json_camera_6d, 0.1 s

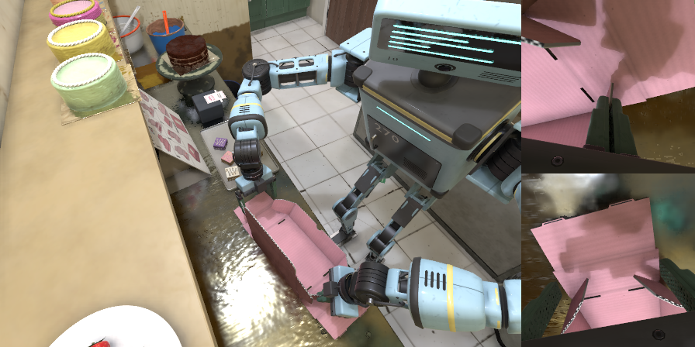R -3 96 938, 16 77 62, 82 -45 34, 110. L 168 338 758, -36 49 79, -9 83 -55, 2. Base. Camera 1682, -6 -61 -79
{"right": {"position": [-0.003, 0.096, 0.938], "rotation": [-0.543, -0.454, 0.706, 0.824, -0.450, 0.344], "gripper": 0.110}, "left": {"position": [0.168, 0.338, 0.758], "rotation": [0.930, 0.268, 0.250, -0.090, 0.828, -0.554], "gripper": 0.002}, "base": [0.000, 0.000, 0.000]}

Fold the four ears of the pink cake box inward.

{"right": {"position": [0.002, 0.115, 0.955], "rotation": [-0.543, -0.457, 0.704, 0.825, -0.448, 0.345], "gripper": 0.089}, "left": {"position": [0.168, 0.338, 0.758], "rotation": [0.930, 0.270, 0.251, -0.090, 0.827, -0.554], "gripper": 0.000}, "base": [0.000, 0.000, 0.000]}
